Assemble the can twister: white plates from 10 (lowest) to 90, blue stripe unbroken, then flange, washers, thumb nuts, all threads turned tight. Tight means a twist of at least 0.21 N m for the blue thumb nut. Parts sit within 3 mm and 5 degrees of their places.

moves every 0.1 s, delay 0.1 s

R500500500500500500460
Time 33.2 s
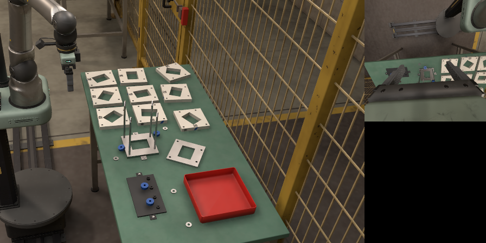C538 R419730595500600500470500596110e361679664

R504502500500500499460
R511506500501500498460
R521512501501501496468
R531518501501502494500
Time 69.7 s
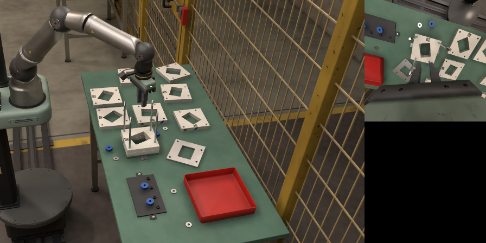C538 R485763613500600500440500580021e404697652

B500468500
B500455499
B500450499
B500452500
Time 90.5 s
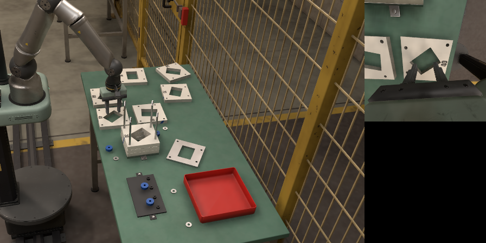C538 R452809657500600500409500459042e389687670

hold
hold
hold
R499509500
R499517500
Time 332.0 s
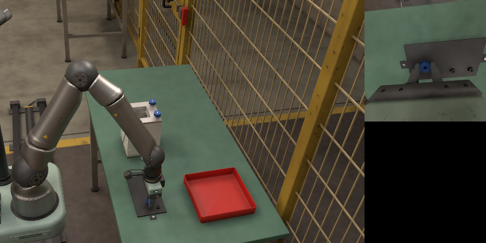C538 R501815531500600500471500596027e440690544

R498474505500494500500
R497471509499490501500
R495473514499485500500
R493477518500480500500
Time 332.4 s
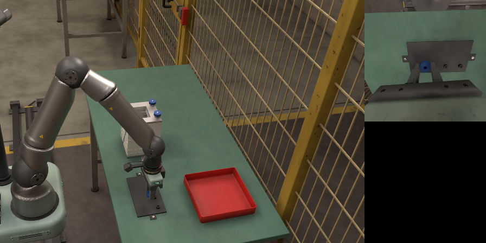C538 R500803534500600500460500592027e430685541

R492478522500475501500
R491478526500470501500
R490477529500468500500
R489476530501467500500
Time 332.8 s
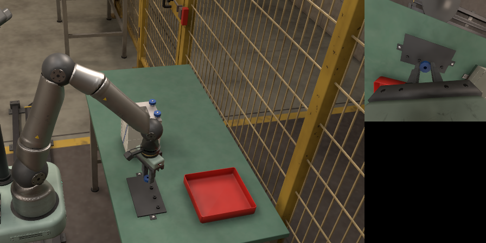C538 R496793545500600500426500568027e422681537

R489476530500466500500
R489476530500466500500
R489476531500466500500
R489476530500466501500
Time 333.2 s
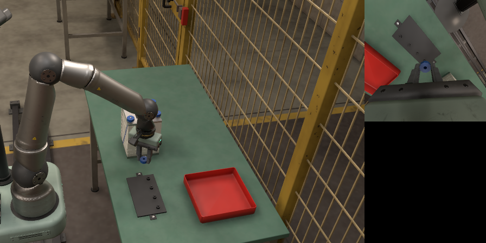C538 R491782558500600500402500521027e415679533

R489476531500466501500
R489476531500466500500
R489476530500466500500
R489477530501466500500
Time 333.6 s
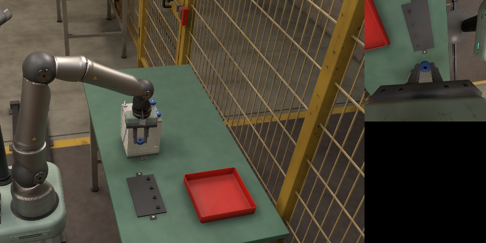C538 R486771572500600499405500468027e412679532

R489479531501466501500
R488482533500466501500
R488486534500466500500
R488488534500466500500
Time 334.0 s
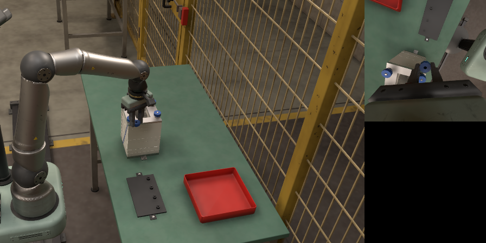C538 R481762586500600500434500424027e412679534

R487491535500466500500
R487495536500466500500e502503516
R487497537501466500500
R487499537501466500500
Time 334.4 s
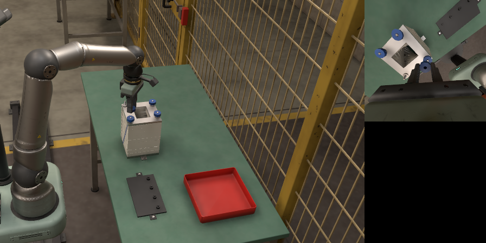C538 R475759602500600500482500402027e413680541

R488502534500468500500
R489503530500471500500
R491505525500474500500
R493506519501478500500
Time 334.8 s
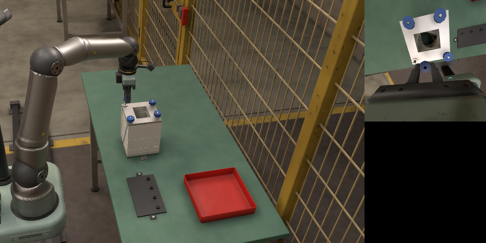C538 R470760617500600499529499404027e416683548

R495507514501482500500
R497507508500486500500
R499506504500491500500
R500505502500495500500
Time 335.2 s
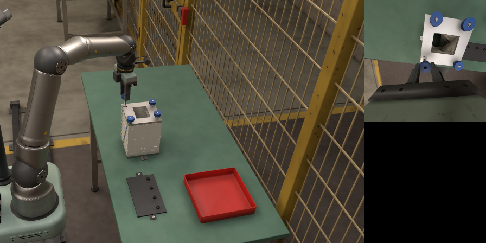C538 R468763622500600500553500415027e417684550

hold
R500501500
hold
hold
hold
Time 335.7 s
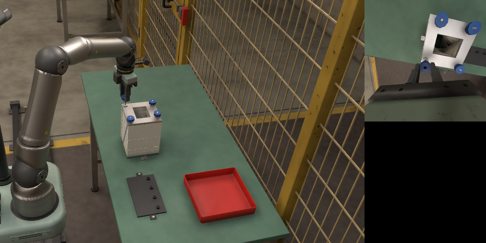C538 R468764622500600500555500417027e417684550

R500502499
R500504499
R500507500
R500509500
R500510500
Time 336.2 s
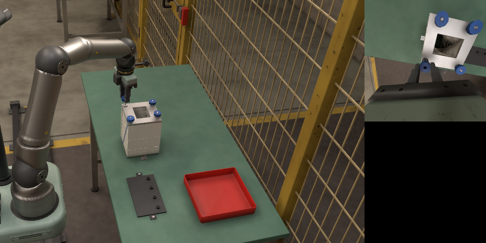C538 R468766622500600500555500417027e418684551

R500510500
hold
R500502499
hold
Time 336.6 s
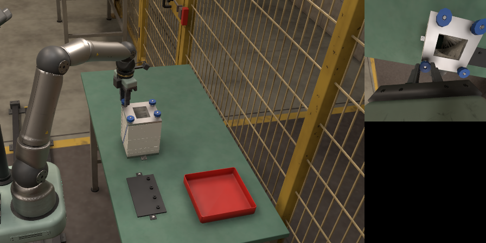C538 R468769622500600500555500417027e418684551

hold
R500502499500522500500
R500502499500546500500e494500504
R500502499500554500500
R500502499500554500500
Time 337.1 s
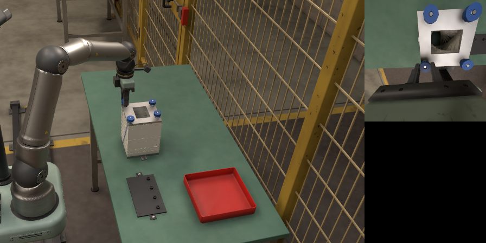C538 R468769622500600500514500401027e416684553

R500502499500555500500
R500502499500555500500
R500502498500554500500
R500502498500554500500e493501505
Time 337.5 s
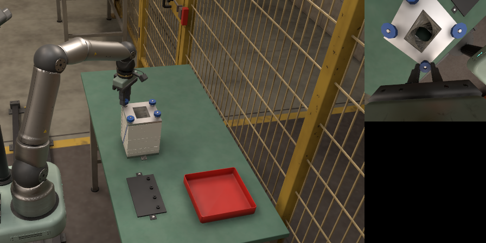C538 R468769622500600500436500423027e415684554

R500502498500555500500
R500502498500555500500
R500502498500555500500
R499502498499555500500
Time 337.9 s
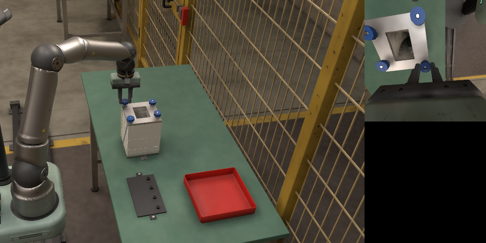C538 R468769622500600501400500495027e412685555

R499502498499554501500
R499502498500554501500e492502507
R499502498499555501500
R499502498499555501500
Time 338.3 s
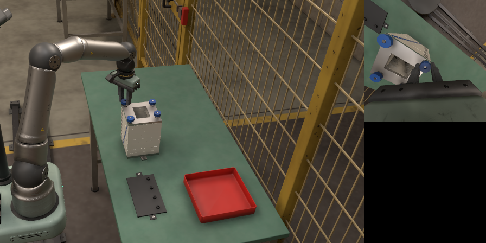C538 R468769622500600500429500570027e409685558

R499502498500555501500
R499502498500554501500
R499502498500554501500
R499502499500555500500e490503509
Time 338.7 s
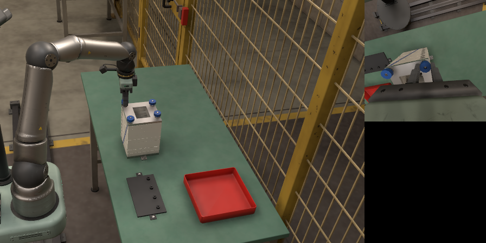C538 R468769622500600500504500600027e407686560

R499502499500555500500
R499502499500555501500
R499502499500555501500
R499502499500554500500
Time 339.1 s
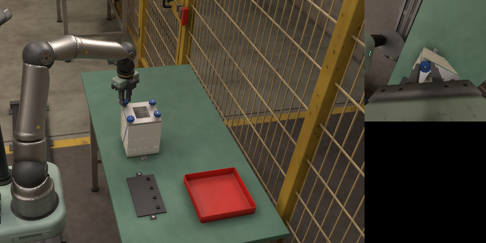C538 R468769622500600500577500564027e403687564

R499502499500554500500e487507513
R499502499500555501500
R499502499500555501500
R499502499500551501500
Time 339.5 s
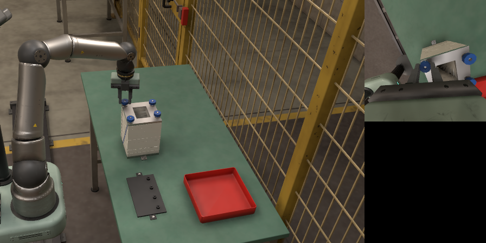C538 R468769622500600500599500486027e397690569

R499502499500532501500
hold
hold
hold
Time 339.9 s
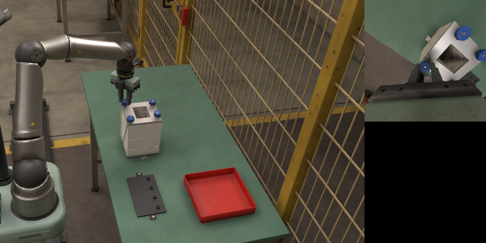C538 R468769622500600500587500450027e395692571

R500502500500497500512
R500502500499491500500
R500501500500473501500
R500499501500455501500
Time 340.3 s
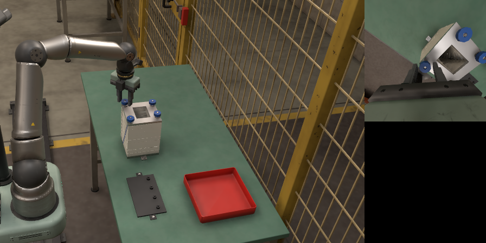C538 R468770622500600499592500461039e397691570

R500499500500447500500
R500500501500446500500e509494490
R500500500500446500500
R500500500500446500500
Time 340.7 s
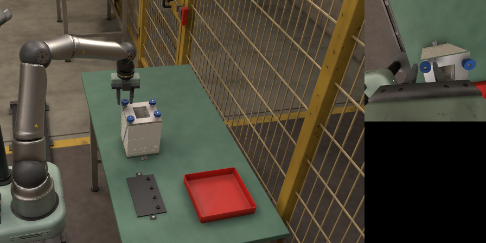C538 R468770622500600500592500539039e402688565

R500500500500446500500
R500500500500446501500
R500500500500446501500
R500500500501446500500e506498494
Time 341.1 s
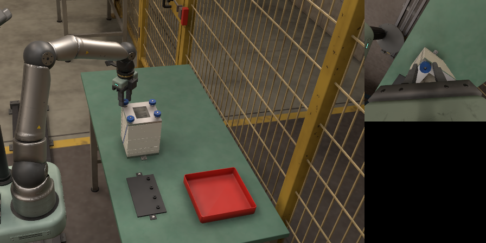C538 R468770622500600499532501595039e407686561

R500500500501446500500
R499500500500446500500
R501500500500446500500
R500500500500446500500
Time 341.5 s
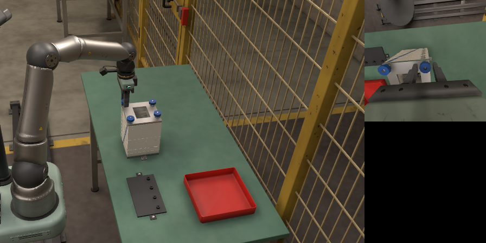C538 R468770622500600500451500587039e410685558

R500500500500446500500
R500500500500446500500
R500500500500446500500e503499497
R500500500500446500500
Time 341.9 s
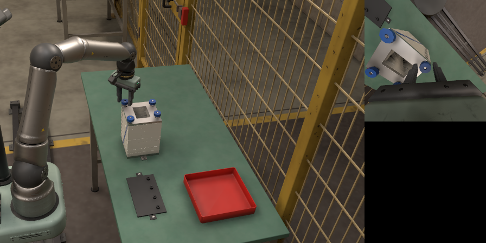C538 R468770622500600500403500522039e412685556

R500500500500446500500
R501500500500446500500
R500500500500446500500
R499500500500446500500
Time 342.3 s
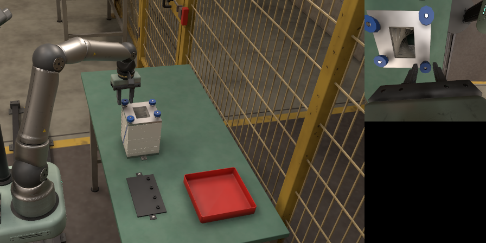C538 R468770622500600500418499443039e415685554

R500500500501445500500
R500500500501445500500e502499497
R500500500500446500500
R499500500500451500461
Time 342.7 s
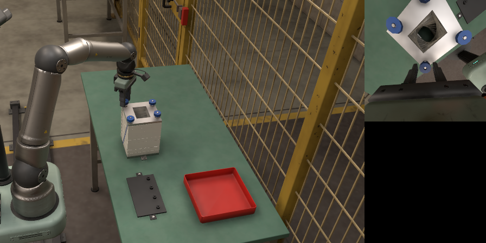C538 R468769622500600500488500401039e417684553

R500501500500472500500
R500501500500498500500
R500501500500526500500
R500501500500546500500
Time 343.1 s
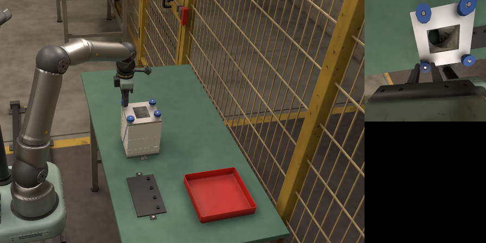C538 R468770622500600500514500401028e417684553

R500501500500553500500
R500501500500554500500
R500501500500554500500e493501505
R500501500500554500500
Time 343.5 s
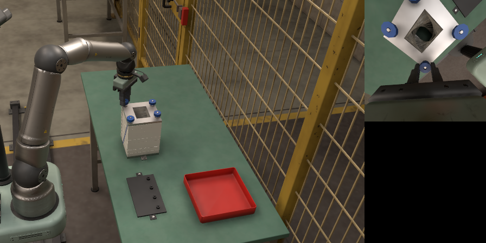C538 R468770622500600500439500421028e415685554

R500501500500555500500
R500501500500555500500
R500501500499554500500
R500501500500554500500e493501506
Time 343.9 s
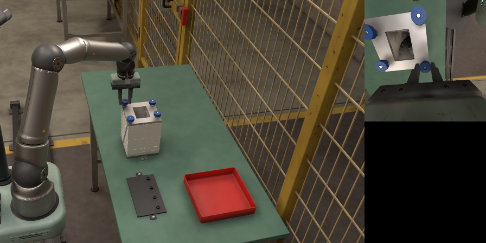C538 R468770622500600500400500493028e413685556

R500501500500554500500
R500501500500554500500
R500501500500554500500
R500501500500555500500
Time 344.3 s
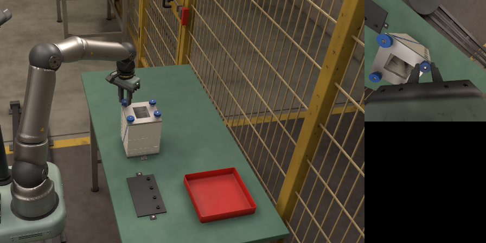C538 R468770622500600500428500569028e410685558

R500501500500555500500e492502508
R500501500500554500500
R500501500500554500500
R500501500500554500500
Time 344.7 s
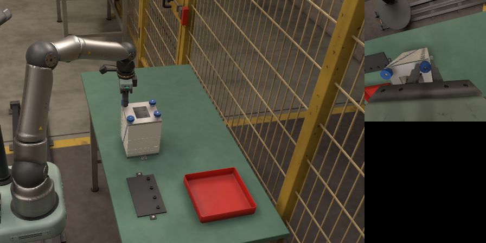C538 R468770622500600500504500600028e407686561

R500501500500554500500e490504509
R500501500500554500500
R500501500500554500500
R500501500500554500500
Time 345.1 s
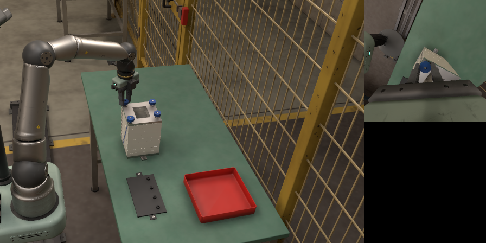C538 R468770622500600500577500564028e403688564

R500501500500555500500
R500501500500555500500e487508514
R500501500500554500500
R500501500500550500500
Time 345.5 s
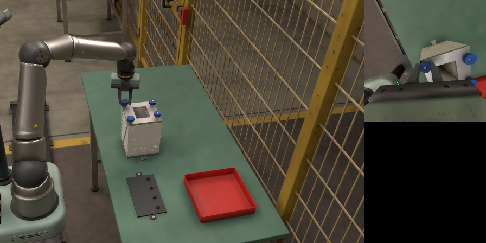C538 R468770622500600500599500486028e397691569

R500501500500531500500
hold
R500501500500501500500
hold
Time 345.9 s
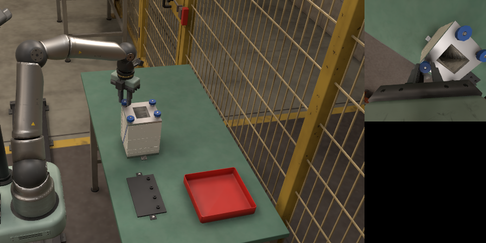C538 R468770622500600500587500450028e396692571

R500501500500500500511
R500501500500497500500
R500500500500491500500
R500499500500473500500
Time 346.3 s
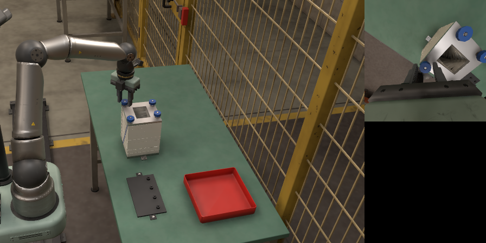C538 R468770622500600500589500455039e396692571

R500500500500454500500
R501500500500447500500
R500500500500446500500e510494490
R500500500500446500500
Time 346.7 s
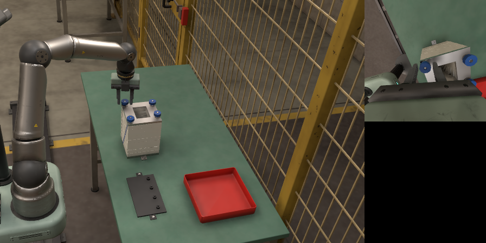C538 R468770622500600500596500529039e401689566

R500500500500446501500
R500500500500446501500
R500499500500446500500
R500500500500446500500
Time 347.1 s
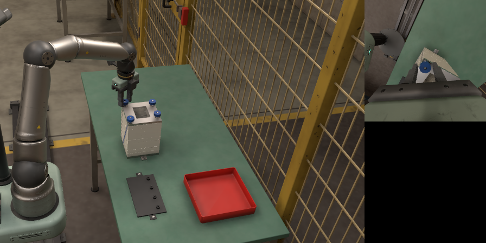C538 R468770622500600500542500591039e406687562

R500500500500446500500e506498494
R500500500500446500500
R499500500500446500500
R500500500500446501500
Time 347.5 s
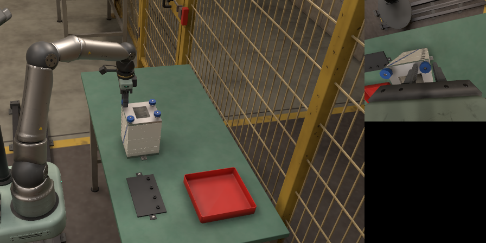C538 R468770622500600500461500592039e409686559

R500500500500446500500
R500500500500446500500
R500500500500445500500e504499497
R501500500500446500500
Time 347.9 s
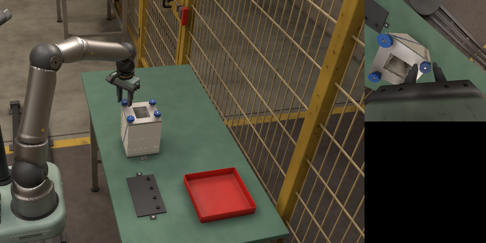C538 R468770622500600500405500532039e412685556

R500500500500446500500
R500500500500446500500
R500500500500446500500
R500500500500446500500
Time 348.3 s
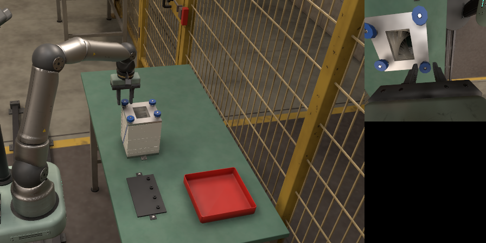C538 R468770622500600500413500451039e414685554

R500500500500446500500e503500498
R500500500500446500500
R500500500500446500500
R501500500500446500500
